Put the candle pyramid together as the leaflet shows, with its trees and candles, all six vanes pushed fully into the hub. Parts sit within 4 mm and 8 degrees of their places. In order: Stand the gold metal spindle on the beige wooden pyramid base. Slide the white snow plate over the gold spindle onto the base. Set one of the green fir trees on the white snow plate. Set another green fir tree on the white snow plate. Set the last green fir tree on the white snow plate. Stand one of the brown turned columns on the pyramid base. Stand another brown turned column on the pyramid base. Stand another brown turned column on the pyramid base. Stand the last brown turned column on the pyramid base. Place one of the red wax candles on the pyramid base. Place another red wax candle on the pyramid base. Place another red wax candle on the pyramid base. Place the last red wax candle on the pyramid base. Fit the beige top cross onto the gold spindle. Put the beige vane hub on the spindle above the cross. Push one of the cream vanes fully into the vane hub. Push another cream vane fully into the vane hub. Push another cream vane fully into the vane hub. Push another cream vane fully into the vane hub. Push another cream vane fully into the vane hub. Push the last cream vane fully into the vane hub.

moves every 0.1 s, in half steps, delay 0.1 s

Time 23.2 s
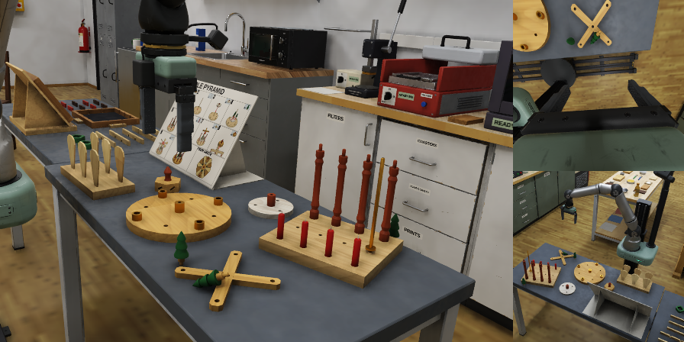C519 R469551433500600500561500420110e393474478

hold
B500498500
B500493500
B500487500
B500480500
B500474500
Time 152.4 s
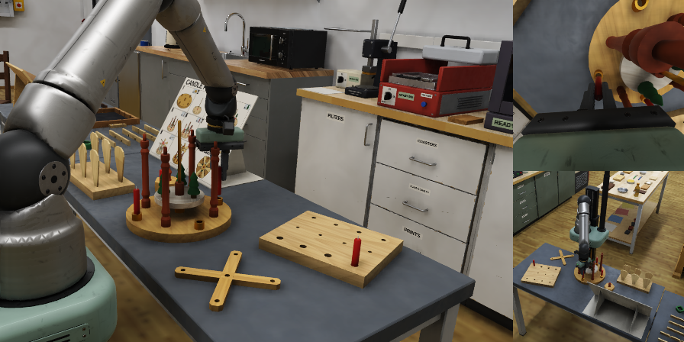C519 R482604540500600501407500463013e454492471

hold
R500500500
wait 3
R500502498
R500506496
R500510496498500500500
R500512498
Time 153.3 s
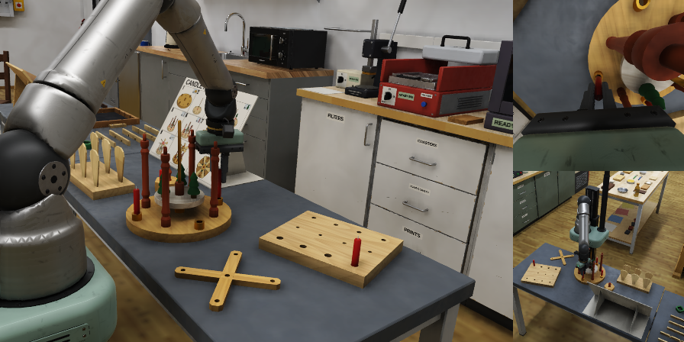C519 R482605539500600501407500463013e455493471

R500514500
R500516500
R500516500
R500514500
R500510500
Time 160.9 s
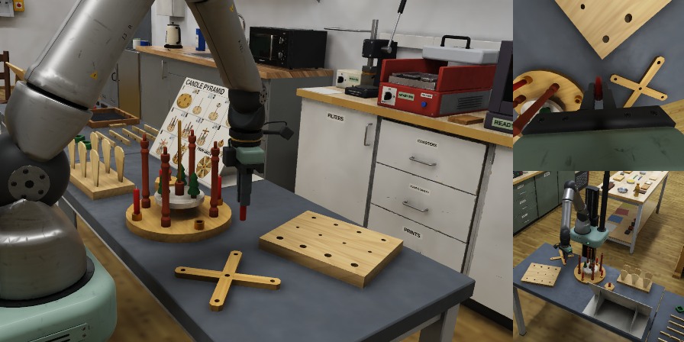C519 R494598493500600500539500408013e466475437

R410508541500466500500
R418514537500472500500
R432518530500478500500
R459522518500486500500e503510518
R482522509
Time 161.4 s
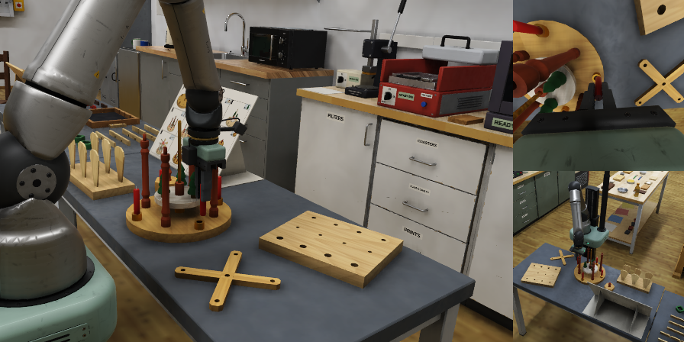C519 R475602502501600500560500420013e462476443

R496512502
hold
hold
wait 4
R502502496
R502506494
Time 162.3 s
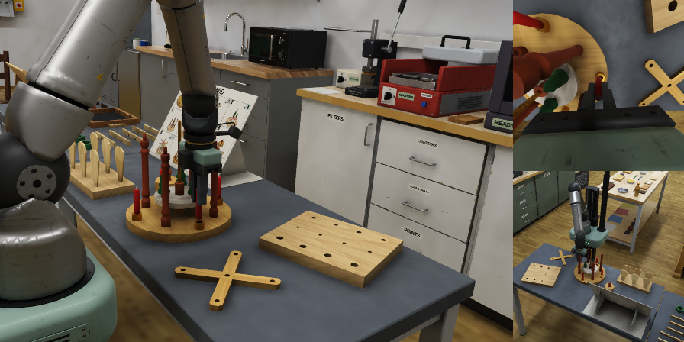C519 R474604502500600500560500420013e462477444

R502508496
R502510498
R500514500
R500516500
R500518500
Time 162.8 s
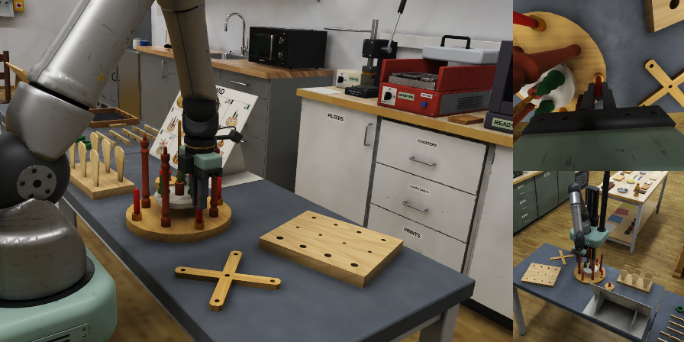C519 R475607501500600500560500420013e464478446

R500518500
R500512500
hold
hold
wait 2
R500504500500500502517
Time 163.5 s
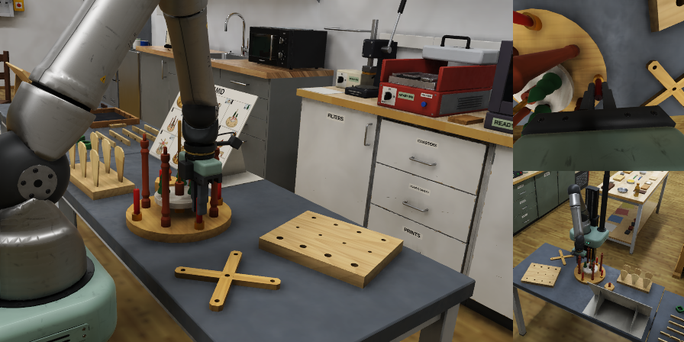C519 R475609501500600500560500420013e464479447

hold
R500502500500500500500
hold
hold
hold
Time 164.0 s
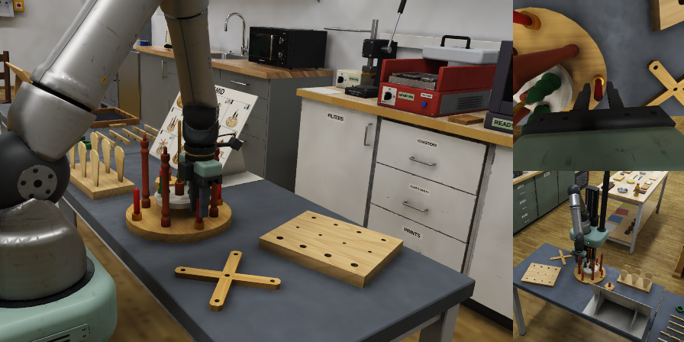C519 R475610501500600500560500420030e465480447

hold
R500480500
R502460500
R502442496
R505436490
R514446465
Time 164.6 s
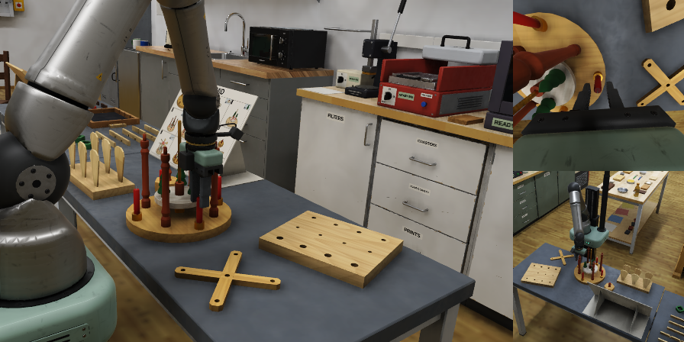C519 R475600501500600500560500420030e460474440

R525468441500500500540
R532494424500500500540
R535512416500500500540
R537524412500500500515
R537532414
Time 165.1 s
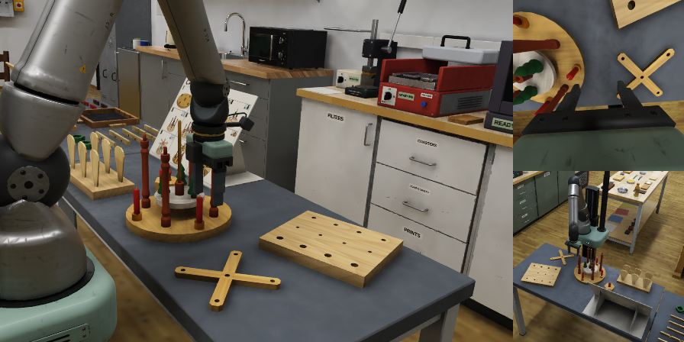C519 R483596482500600501560501420070e458469427

R536540418
R534544420
R530548424
R526552434
R518546457
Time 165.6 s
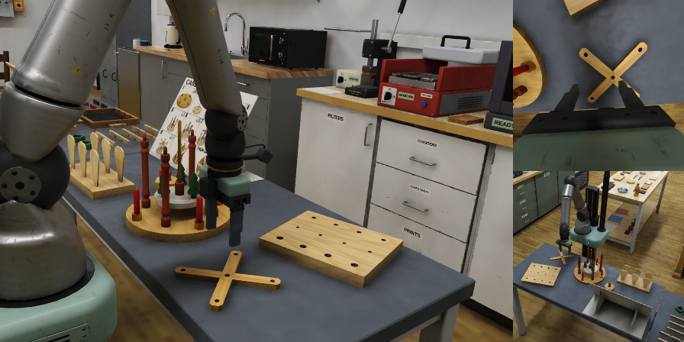C519 R491607462500600501560501420075e464471424

R511534475
R503518490
hold
R500500500
hold
